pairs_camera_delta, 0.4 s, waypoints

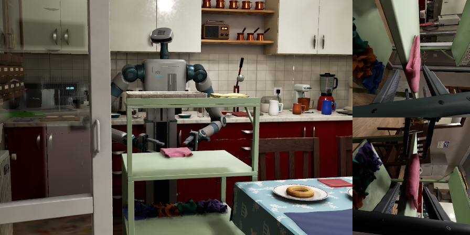R -90 198 2457, 85 21 -48, 5 -95 -32, 62. L 54 196 2488, -42 27 -87, 5 -95 -32, 62. Base. Camera 1301, 1 -99 -12

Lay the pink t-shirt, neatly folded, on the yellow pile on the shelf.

R: position x=+8 y=+1 z=-5 rotation rx=+0.1 ry=+0.0 rz=+0.0 | L: position x=-3 y=+2 z=-7 rotation rx=+0.1 ry=+0.0 rz=-0.1 | base forward=+0 left=+0 turn_left=+0.0
